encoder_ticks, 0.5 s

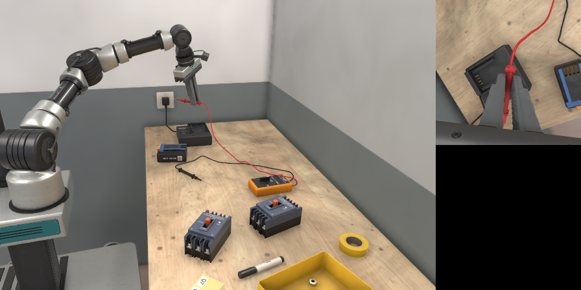R joints -68 65 -93 65 -102 -91 47, 573 368 216, 22 18 -96, -68 -67 -28, 10. Torso joints 196. Camera 258 -973 617, 27 88 -40, 96 -29 0
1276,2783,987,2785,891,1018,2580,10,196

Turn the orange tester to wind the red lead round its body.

1327,2837,1065,2879,841,1011,1967,0,196
